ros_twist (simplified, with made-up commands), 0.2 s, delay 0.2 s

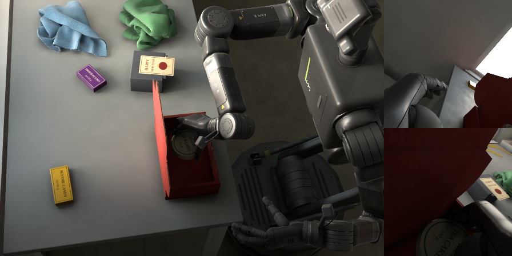R 482 58 869, 23 9 -97, 49 -87 3, 91, tips 15 -5 125, 21 101 126, 3 102 125, -13 98 122, -27 95 107. L 356 311 913, 52 -79 -31, -84 -54 -3, 96, tips 15 12 123, 21 -106 124, 4 -106 125, -13 -107 122, -28 -104 102. Base. Camera 667 712 2057, -15 -51 -85, -98 17 7

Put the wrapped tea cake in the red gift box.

right_twist: {linear: {x: 0.001, y: 0.000, z: -0.129}, angular: {x: 0.00, y: 0.00, z: 0.00}}
right_gripper: {position: 0.077}
right_thumb: {thumb_x: 0.000, thumb_y: 0.000, thumb_z: 0.000}
right_index: {index_x: 0.000, index_y: 0.000, index_z: 0.000}
right_middle: {middle_x: 0.000, middle_y: 0.000, middle_z: 0.000}
right_ring: {ring_x: 0.000, ring_y: 0.000, ring_z: 0.000}
right_little: {little_x: 0.000, little_y: 0.000, little_z: 0.000}
left_twist: {linear: {x: 0.000, y: 0.000, z: 0.000}, angular: {x: 0.00, y: 0.00, z: 0.00}}
left_gripper: {position: 0.096}
left_thumb: {thumb_x: 0.000, thumb_y: 0.000, thumb_z: 0.000}
left_index: {index_x: 0.000, index_y: 0.000, index_z: 0.000}
left_middle: {middle_x: 0.000, middle_y: 0.000, middle_z: 0.000}
left_ring: {ring_x: 0.000, ring_y: 0.000, ring_z: 0.000}
left_little: {little_x: 0.000, little_y: 0.000, little_z: 0.000}
cmd_vel: {linear: {x: 0.000, y: 0.000}, angular: {z: 0.00}}
